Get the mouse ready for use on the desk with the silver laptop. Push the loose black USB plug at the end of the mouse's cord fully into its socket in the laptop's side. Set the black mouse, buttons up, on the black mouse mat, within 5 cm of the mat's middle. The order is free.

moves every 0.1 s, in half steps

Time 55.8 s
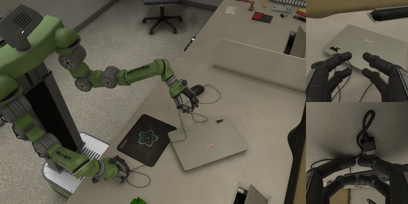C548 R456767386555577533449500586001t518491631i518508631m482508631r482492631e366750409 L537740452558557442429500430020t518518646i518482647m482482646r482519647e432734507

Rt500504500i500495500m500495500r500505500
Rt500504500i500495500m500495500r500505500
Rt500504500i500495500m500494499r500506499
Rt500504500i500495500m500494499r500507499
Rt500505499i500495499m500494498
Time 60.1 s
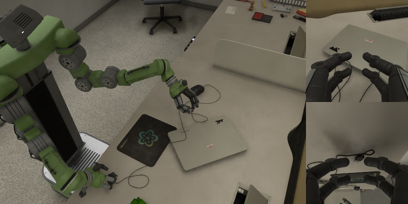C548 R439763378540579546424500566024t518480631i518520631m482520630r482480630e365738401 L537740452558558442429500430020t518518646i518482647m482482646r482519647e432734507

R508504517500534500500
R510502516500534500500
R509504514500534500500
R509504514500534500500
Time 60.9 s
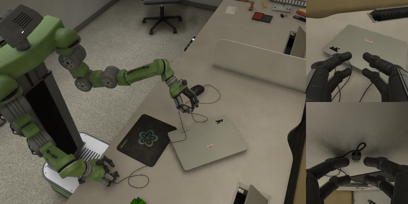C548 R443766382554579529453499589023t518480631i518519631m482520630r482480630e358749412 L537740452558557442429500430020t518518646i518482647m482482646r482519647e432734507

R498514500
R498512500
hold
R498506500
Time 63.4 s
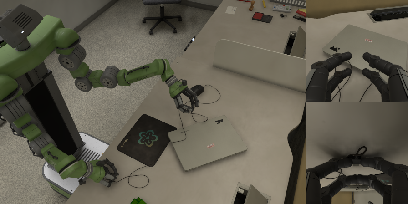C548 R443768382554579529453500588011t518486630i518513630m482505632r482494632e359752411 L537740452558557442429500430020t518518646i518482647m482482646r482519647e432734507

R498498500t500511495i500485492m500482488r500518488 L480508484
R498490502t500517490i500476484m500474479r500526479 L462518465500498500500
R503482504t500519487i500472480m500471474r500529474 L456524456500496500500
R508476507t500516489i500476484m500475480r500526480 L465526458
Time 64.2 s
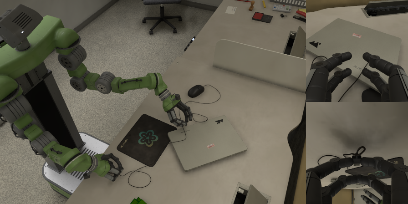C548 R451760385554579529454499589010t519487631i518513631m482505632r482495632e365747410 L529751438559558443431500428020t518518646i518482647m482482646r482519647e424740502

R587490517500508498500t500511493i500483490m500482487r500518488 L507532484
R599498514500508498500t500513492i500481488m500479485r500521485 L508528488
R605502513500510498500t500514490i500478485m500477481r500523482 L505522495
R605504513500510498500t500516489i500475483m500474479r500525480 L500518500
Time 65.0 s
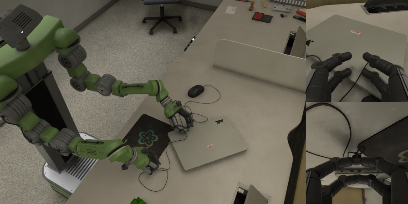C548 R493760391556579523464498593010t519487631i518513631m482504632r482495631e392738407 L530758435560556443431500428020t518518646i518482647m482481646r482517646e425743501

R584510513498508498500 L498540502
R564514511 L498546502
R547518511 L498552502
R541520510500502498500 L498558502505500505500m500501501
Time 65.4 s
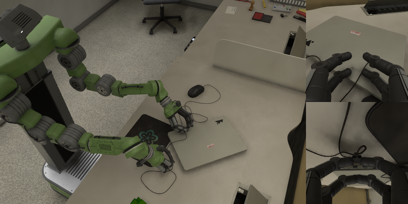C548 R506762393557580521467499594010t520487631i518513631m482504632r482495631e402732407 L530758435561555442431500428020t518518646i518482647m482481646r482518646e424744501

R539522510 L500560502
R537520511
R524514507 Lr500501502
hold
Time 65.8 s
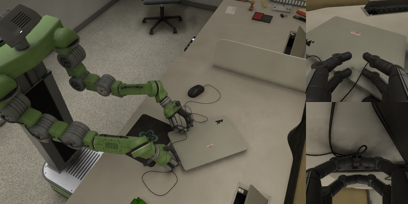C548 R514766396558579520468499595010t520487631i518513631m482504632r482495631e406729408 L530758435561554442431501428020t518518646i518482647m482482646r482518646e424744501

Rt499516489i501475482m500474479r500526480 Lm500501501r500501502
Rt499513492i501480487m500479485r500521485
Rt499509494i501484491m500484489r500517489
Ri502485491 Lr500502503
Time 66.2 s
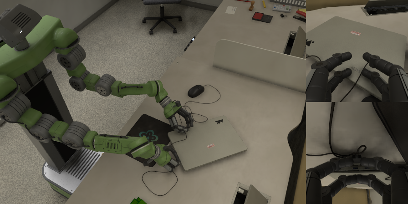C548 R513766396558579520468500595010t519487631i518513631m482505632r482495631e406729408 L530758435561554442431501428020t518518646i518482647m482482646r482518646e424744501

R508504498i502485491 L500560502
R510506498i502485491 Lm500501501
R510506498i502485491
Ri502485491
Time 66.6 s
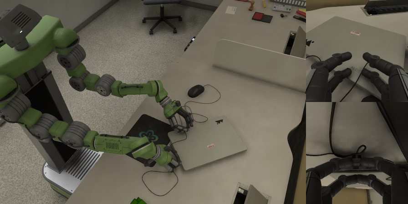C548 R514766395558579520468500595010t518487631i518513631m482505632r482495632e407729408 L530758435561554442431500428020t518518646i518482647m482482647r482517646e424744501

Ri502485491
Ri502485491
Ri502485491 Lr500503503
Ri502485491 Lm500502501
Ri502485491
Ri502485491
Ri502485491 Lr500504502
Ri502485491 Lm500501500
Ri502485491
Ri502485491
Ri502485490 Lm500501500
Ri502485490
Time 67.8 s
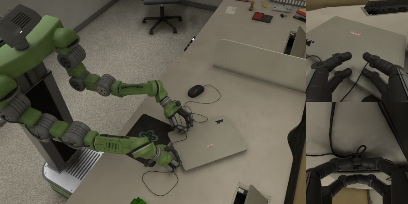C548 R514766395558579520468500595010t518487631i518513631m482505632r482495631e407729408 L530758436561554442431500428020t518518646i518482647m482482647r482518646e424744501

Ri502485491
Ri502485491
Ri502485491
Ri502485491 Lm500501500
Ri502485491 Lr500504503
Ri502485491
Ri502485491
Ri502485491 Lr500505503
Ri502485491
Ri502485491
Ri502485491
Ri502485491
Ri502485491 Lr500506503
Ri502485491
Ri502485491
Ri502485491
Ri502485491
Ri502485491
Ri502485491
Ri502485491
Ri502485491 Lr500507503
Ri502485491
Ri502485491
Ri502485491
Ri502485491
Ri502485491 Lr500507504
Ri502485491
Ri502485491
Ri502485491
Ri502485491
Ri502485491
Ri502485491
Ri502485491 Lr500508504
Ri503485491
Ri503485491
Ri503485491
Ri503485491
Ri503485491
Ri503485491
Ri503485491 Lr500509504
Ri503485491
Ri503485491
Ri503485491
Ri503485491 Lm500502500
Ri503485491
Ri503485491
Ri503485491
Ri503485491 Lr500509504
Ri503485491
Ri503485491
Ri503485491 Lm500501500
Ri503485491 Lr500510504
Ri503485491
Ri503485491
Ri503485491
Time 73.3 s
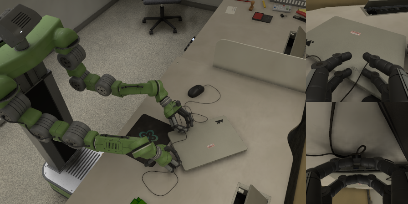C548 R514766395558579520468500595010t518487631i518513631m482505632r482495631e407729408 L530758436561554442431500428020t518518646i518482647m482482647r482518646e424744501

Ri503485491
Ri503485491
Ri503485491
Ri503485491
Ri503485491
Ri503485491
Ri503485491
Ri503485491
Ri503485491
Ri503485491
Ri503485491
Ri503485491 Lr500511504
Ri503485491
Ri503485491
Ri503485491
Ri503485491
Ri503485491
Ri503485491
Ri503485491
Ri503485491
Ri503485491 Lm500500501
Ri503485491 Lm500500501
Ri503485491 Lm500499500
Ri503485491 Lm500499500
Ri503485491
Ri503485491
Ri503485491
Ri503485491
Ri503485491
Ri503485491
Ri503485491
Ri504485491
Ri504485491
Ri504485491
Ri504485491
Ri504485491
Ri504485491 Lr500512505
Ri504485491 Lm500499501
R506504501i504485491
R511502502i504485491
R513502501i504485491
R515502501500498500500i504485491
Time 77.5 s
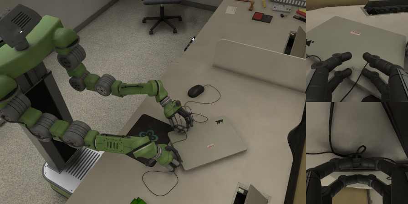C548 R516766396558579520468500595010t518487631i518513631m482505632r482495632e408727408 L530758436561554442431500428020t518518646i518482647m482482647r482518647e424744501

R515504503i504485491
R515502503i504485491
R511504502i504485491 Lr500512504
Ri504485491
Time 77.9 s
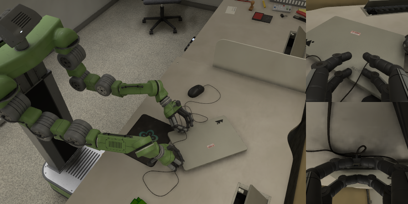C548 R518766396558579520467500594010t518487631i518513631m482505632r482495632e410725408 L530758436561554442431500428020t518518646i518482647m482482647r482518647e424744501

Ri504485491
Ri504485491
R504502499i504485491
Ri504485491
Ri504485491
Ri504485491 Lr500513504
Ri504485491
Ri504485491 Lm500498500
Ri504485491
Ri504485491
Ri504485491
R506502499i504485491
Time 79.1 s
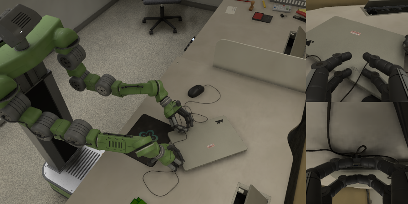C548 R518766396558579520467500594010t518487631i518513631m482505632r482495632e410725408 L530758436561554442431500428020t518518646i518482647m482482646r482518646e425744501

Ri504485491
Ri504485491
Rt500512493i504482489m500480486r500519487 Lm500499501
Rt500513491i504479486m500478483r500522484
Rt500515490i504477484m500476481r500524481
Rt500517488i504474481m500473477r500526478
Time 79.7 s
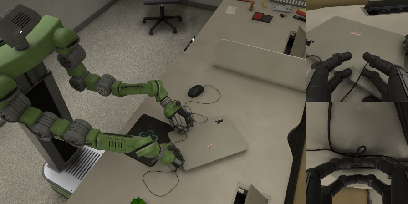C548 R518766396558579520467500594010t518487631i518513631m482505632r482495631e410725408 L530758436561554442431500428020t518518646i518482647m482482646r482518646e425744501

Rt500519487i503472479m500471475r500528476
Rt500519485i503471477m500470473r500529474
R506502499i503471477
Rt500519486i503471477m500471474 Lm500498501
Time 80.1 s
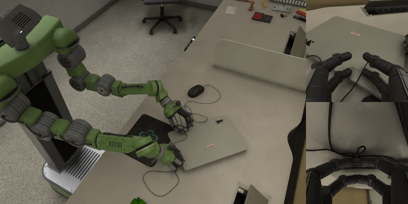C548 R518765396558579520467500594010t518487631i518513631m482504632r482495631e410725408 L530758436561554442431500428020t518518646i518482647m482482646r482518646e425744501

R508502498i503471477
R508504500i503471477
R511506502i503471477 Lm500498502
R509504502t501518488i503473480m500473477r500527477
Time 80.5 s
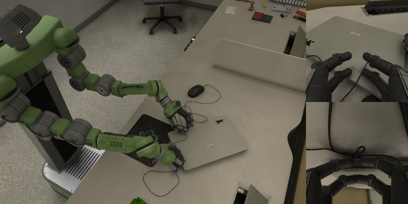C548 R519765396558579520467500594010t517487631i518513631m482504632r482495631e410724407 L530758436561554442431500428020t518518646i518482647m482482646r482518647e424744501

R509504502t501518487i503472479m500472475r500528476 Lr500513504
R511506502t501519486i503471477m500471474r500529474
R509506502i503471477
Ri503471478 Lm500497501
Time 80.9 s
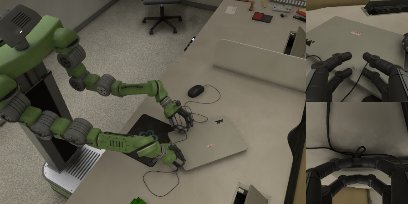C548 R519765396558579520467500594010t518487631i518513631m482504632r482495631e411723407 L530758436561554442431500427020t518518646i518482647m482483647r482519647e424744501

Ri503471478
Ri503471478
R506506501i503471477 Lm500496501
R509506502i503471477
R513506503i503471478
R515508505i503471478
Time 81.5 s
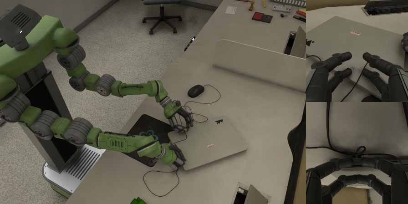C548 R520765396558579520467500594010t518487631i518513631m482504632r482495631e411722407 L530758435561554442431500428020t518518646i518482647m482482646r482518646e424744501

R515508505i503471478
R515506505i503471478
R515508505i503471478
R516508507i503471478
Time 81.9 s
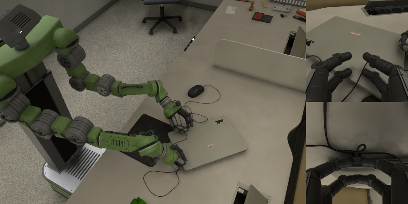C548 R521765397558579520467500594010t518487631i518513631m482504632r482495631e412720408 L530758435561554442431500428020t518518646i518482647m482482646r482518646e425744501

R516510507i503471477
Ri503471478
Ri503471478
Ri503471478
Ri503471478
Ri503471478
R509508502i503471478
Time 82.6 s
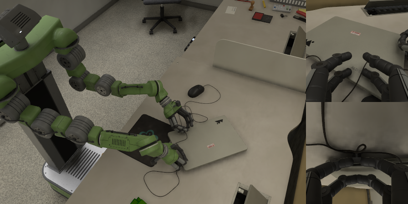C548 R521765397558579520467500594010t518487631i518513630m482504632r482495631e413719408 L530758435561554442431500427020t518518646i518482647m482482646r482518646e425744501

R505508503i503471478
R502506502i503471478
R502506502i503471478
Ri503471477 Lm500496502
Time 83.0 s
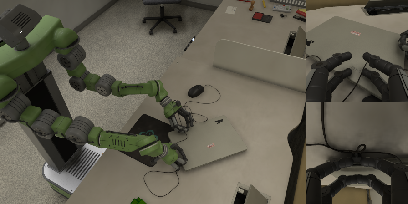C548 R521765397558579520467500594010t518487631i518513631m482504632r482495631e413720408 L530758436561554442431500428020t518518646i518482647m482482646r482518646e424744502

R504506501t500514490i502478485m500478483r500523483 L500558502r500513505
Rt500504498i501493497m500492496r500508496 L500546502
Rt500499500i500500501m500499500r500500501 L500532500
Rt500498500i500501500m500501500r500499500 L500520500
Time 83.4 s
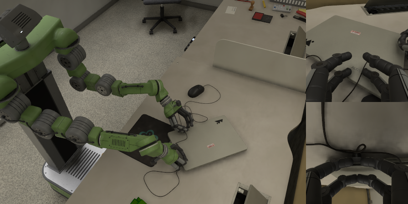C548 R521765397558579520467500594011t519486631i518514631m482506633r482494633e413720408 L530758436560556442431500428020t518518646i518482647m482481647r482518648e425743501

Rt500498500i500502500m500501499r500499499 L498506500
Rt500497500i500503500m500501499r500499499 L493494504r500513503
R500500502t500496501i500504501m500502499r500498499 L484486510m500499500r500511502
R496490501t500490501i500510501m500512499r500488499 L472486520502502500500m500502499r500506500
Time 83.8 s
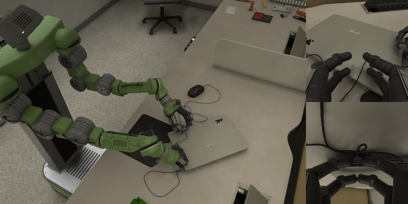C548 R522766397557579521467499594017t519483630i518516630m482508632r482491632e412721408 L529756437559557443431500428020t518518646i518482647m482479648r482530651e424742502

R492478502t500485501i500517501m500518499r500483499 L461490531m500503498r500493497
R490472500t500481500i500522500m500518499r500482499 L456496534500504500500r500489497
R487470499t500492500i500515499 L458502531r500490497
R474466493t500501500i500502500 L470514523
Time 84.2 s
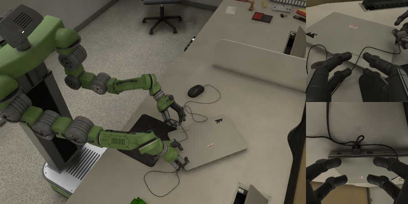C548 R521760397558579520467500594054t519467631i518536630m482527631r482473631e412720408 L520756444558557442429500429020t518518646i518482647m482482646r482520647e416744506

R463458487t500506500i500494500r500498500 L482528514500502500500r500497499
R450458484i500492500 L493532506
R439462480 L496530503
R423470473i500497500 L496518501
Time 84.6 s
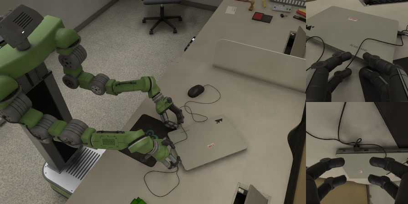C548 R510752393558579520467500595041t519472631i518529630m482528631r482472631e405723407 L519762445558557442429500430020t518518646i518482647m482482646r482518647e414747508

R410476470
R403480467
R412482471
R445488483
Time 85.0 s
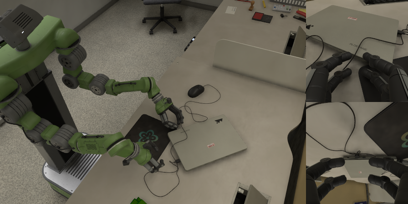C548 R492747387559579520468500595040t519472631i518528630m482528631r482472631e393730405 L519762445558557442429500430020t518518646i518482647m482482646r482518647e413748508

hold
hold
hold
hold
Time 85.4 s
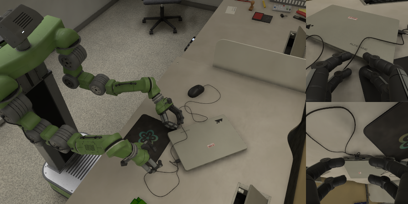C548 R492747387558579521467500594040t519472631i518528630m482528631r482472631e392730405 L519763445558557442429500430020t518518646i518482647m482482646r482518647e413748508

hold
R494498501
R492496502 L498498502
R492496502
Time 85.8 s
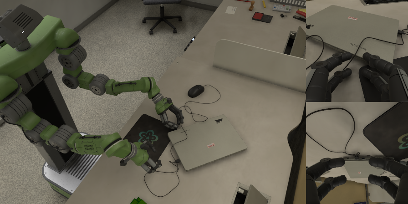C548 R491747387558579521467500594040t519472631i518528630m482528631r482472631e392730405 L519762445558557442429500430020t518518646i518482647m482482646r482518647e413748508

hold
hold
hold
L498500492
L499500486
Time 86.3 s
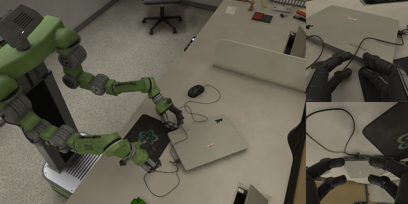C548 R491747387558579521467500594040t519472631i518528630m482528631r482472631e392730405 L519763444558557442429500430020t518518646i518482647m482482646r482518647e413748508

L500502482
L500500482
L497500478
L493500477
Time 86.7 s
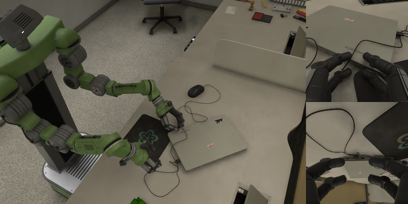C548 R491747387558579521467500594040t519472631i518528630m482528631r482472631e392730405 L519763440558558442429500430020t518518646i518482647m482482646r482516646e415747506

L492498471
L491498467r500503501
R498500498 L492498463r500505502
L491500459
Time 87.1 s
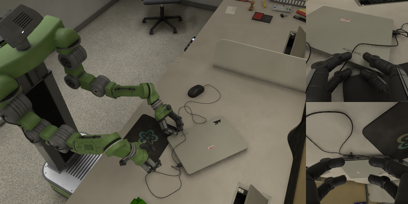C548 R491747387558579520467500594040t519472631i518528630m482528631r482472631e392730405 L518763433557558442429500430020t518518646i518482647m482482646r482514645e415747504

L491498457r500507503
L491498455r500508503
L492498453r500510503
L494498450r500512504
